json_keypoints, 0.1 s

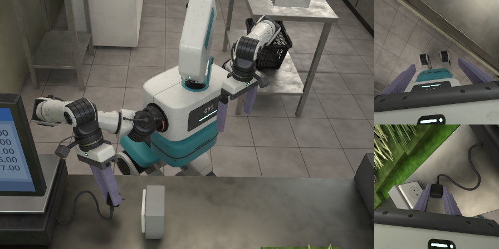R 263 -515 71, 43 -1 -90, -90 -4 -43, 35. L 301 -52 129, 0 0 -100, 0 -100 0, 128. Camera 833 -860 920, -51 56 -66, 70 71 6
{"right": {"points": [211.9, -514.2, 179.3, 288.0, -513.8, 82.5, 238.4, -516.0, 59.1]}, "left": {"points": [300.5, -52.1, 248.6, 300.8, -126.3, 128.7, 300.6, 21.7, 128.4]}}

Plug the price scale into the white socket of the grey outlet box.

{"right": {"points": [223.2, -522.9, 179.7, 282.5, -517.2, 75.0, 264.1, -515.1, 66.7]}, "left": {"points": [300.6, -52.0, 248.5, 300.7, -126.2, 128.6, 300.6, 21.8, 128.4]}}
